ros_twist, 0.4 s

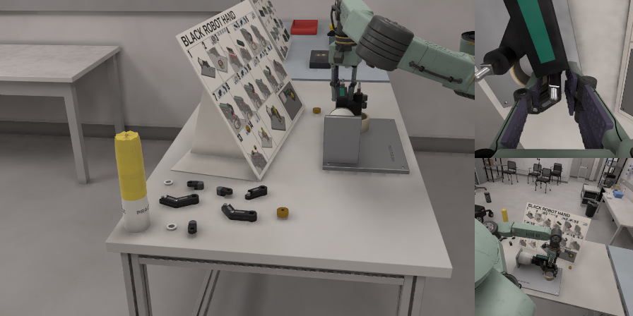R 591 -23 117, 0 -1 -100, 100 7 0, 30. Base. Camera 102 1392 609, 47 -77 -43, -86 -51 -2

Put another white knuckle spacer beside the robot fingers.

twist: {linear: {x: 0.003, y: 0.001, z: 0.161}, angular: {x: 0.01, y: -0.01, z: -0.17}}
gripper: {position: 0.038}
cmd_vel: {linear: {x: 0.000, y: 0.000}, angular: {z: 0.000}}
